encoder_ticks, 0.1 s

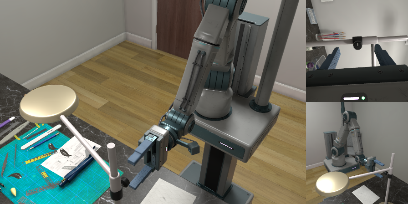R joints -26 23 -17 136 5 -68 -86, 617 86 340, 99 10 0, 0 2 100, 80. Torso joints 582. Camera 948 409 902, -62 -50 -61, -63 78 0
1754,2305,1856,3600,2102,1278,1066,80,582

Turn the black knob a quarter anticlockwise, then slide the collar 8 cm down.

1746,2276,1856,3659,2107,1247,1059,85,582
